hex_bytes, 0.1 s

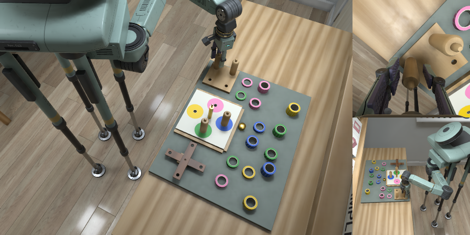R 179 876 760, 0 100 -1, 31 -1 -95, 46. Base. Camera 1819, 0 88 48, 100 0 0

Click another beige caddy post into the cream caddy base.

800800800800800800F3D800800800
